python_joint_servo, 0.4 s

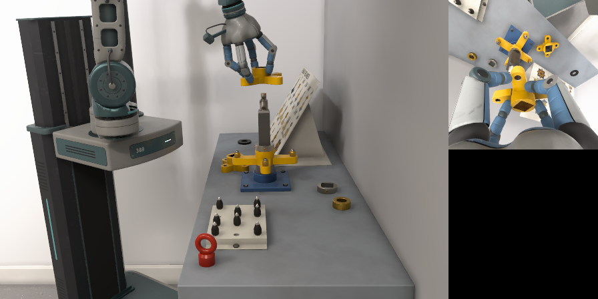R joints 37 -86 -5 106 -13 61 -51, 403 213 319, 10 29 -95, -40 89 22, 68, tips 0 -41 155, 16 0 155, 0 46 157, -45 0 157. Torso joints 574. Base. Camera 1111 -841 482, -59 76 -29, 80 60 -4
arm.servo_j([0.644, -1.505, -0.087, 1.858, -0.225, 1.068, -0.894])
arm.gripper.move(0.068)
arm.move_thumb(0.000, -0.041, 0.155)
arm.move_index(0.016, 0.000, 0.155)
arm.move_middle(0.000, 0.046, 0.157)
arm.move_ring(-0.045, 0.000, 0.157)
torso.move(0.574)
base.move(0.000, 0.000, 0.000)

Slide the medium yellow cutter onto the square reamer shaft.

arm.servo_j([0.713, -1.433, -0.077, 1.872, -0.297, 1.039, -0.967])
arm.gripper.move(0.054)
arm.move_thumb(0.000, -0.008, 0.141)
arm.move_index(-0.025, 0.001, 0.122)
arm.move_middle(0.000, -0.009, 0.125)
arm.move_ring(0.008, 0.001, 0.126)
